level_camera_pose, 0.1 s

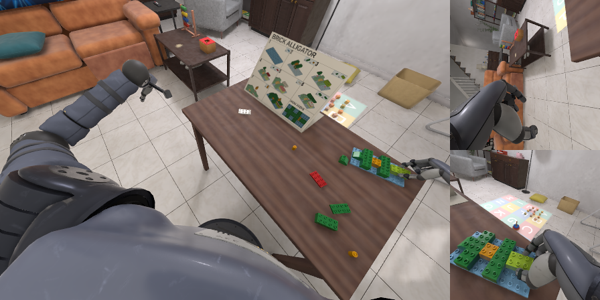R 696 540 247, -37 89 28, 53 -4 85, 14, tips 14 27 124, 15 67 125, 7 45 63, -10 43 56, -22 42 51. L -350 431 568, -56 82 11, -19 0 -98, 34, tips 15 -13 124, 15 -80 125, 6 -44 74, -10 -40 66, -21 -39 59. Base. Camera 573, 0 84 54, 100 0 0
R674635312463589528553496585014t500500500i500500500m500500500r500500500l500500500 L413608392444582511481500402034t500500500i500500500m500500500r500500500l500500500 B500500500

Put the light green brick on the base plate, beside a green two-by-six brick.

R674636312463589527553496585000t503531488i506468486 Ll499500500
